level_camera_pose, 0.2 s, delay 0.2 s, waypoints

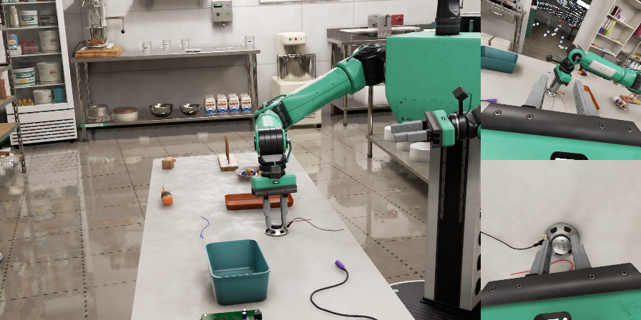R 71 575 1496, 4 99 -13, -98 1 -22, 31. L 363 335 1425, -99 10 11, 8 -21 98, 42. Camera 606, -1 26 97, 100 4 0
R518644624504599487402501478031 L591584606401510511508479598042

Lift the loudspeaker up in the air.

R518640624504599487402501478000
